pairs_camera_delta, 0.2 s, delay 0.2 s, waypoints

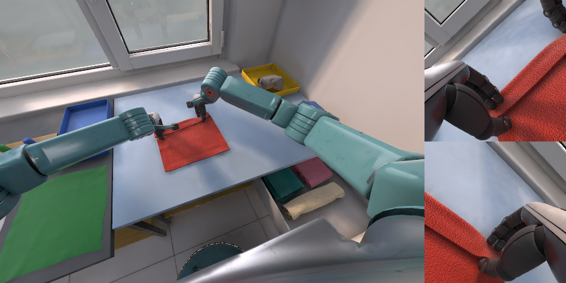R -47 -106 659, 0 68 73, -40 -67 62, 24, tips 15 27 124, 21 66 126, 4 66 125. L -199 -31 604, 4 52 85, 33 80 -50, 24, tips 15 -27 124, 21 -66 126, 4 -66 126. Base. Head -20 54. Camera 1205, 0 -58 -81

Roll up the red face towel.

R: position x=+0 y=+1 z=+2 rotation rx=-0.2 ry=+0.1 rz=-0.1 grip=-10 thumb thumb_x=+0 thumb_y=+5 thumb_z=+0 index index_x=+0 index_y=-7 index_z=+0 middle middle_x=+0 middle_y=-4 middle_z=+0 | L: position x=+0 y=+0 z=+0 grip=+1 thumb thumb_x=+0 thumb_y=+0 thumb_z=+0 index index_x=+0 index_y=+0 index_z=+0 middle middle_x=+0 middle_y=-1 middle_z=-1 | base forward=+0 left=+0 turn_left=+0.0 | head pan=+0.5 tilt=-0.3
